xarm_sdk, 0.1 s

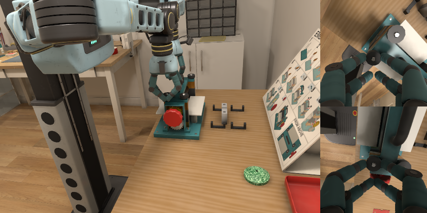R 369 -107 942, -1 0 -100, 99 15 -1, 21, tips 18 -19 130, 19 19 130, -19 6 125, -19 -6 126. L 354 70 943, 0 0 -100, 64 -77 0, 22, tips 19 18 131, 19 -20 131, -19 -8 127, -19 10 128. Base. Camera 546 -757 1257, -26 85 -46, 96 24 -10
right.set_servo_cartesian([368.5, -106.8, 941.8, -179.5, 0.2, 98.7])
right.set_gripper_position(163)
right.move_thumb(18.3, -18.7, 130.1)
right.move_index(18.6, 18.9, 130.5)
right.move_middle(-18.6, 6.2, 125.5)
right.move_ring(-18.6, -5.5, 125.7)
left.set_servo_cartesian([353.6, 70.3, 942.6, -179.9, 0.2, 39.9])
left.set_gripper_position(165)
left.move_thumb(19.0, 18.2, 130.6)
left.move_index(18.6, -19.7, 131.1)
left.move_middle(-18.6, -8.5, 127.2)
left.move_ring(-18.6, 9.9, 127.5)
base.move(0.0, 0.0, 0.0)

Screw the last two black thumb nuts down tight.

right.set_servo_cartesian([357.8, -105.0, 942.3, -180.1, 0.2, 61.7])
right.set_gripper_position(49)
right.move_thumb(18.3, -7.7, 127.1)
right.move_index(18.6, 0.9, 124.5)
right.move_middle(-18.6, 3.2, 125.5)
right.move_ring(-18.6, -3.5, 125.7)
left.set_servo_cartesian([349.0, 80.8, 943.1, -179.9, 0.3, 2.9])
left.set_gripper_position(50)
left.move_thumb(19.0, 8.8, 127.0)
left.move_index(18.6, -2.2, 124.4)
left.move_middle(-18.6, -4.4, 126.2)
left.move_ring(-18.6, 5.9, 126.6)
base.move(0.1, 0.1, 0.0)
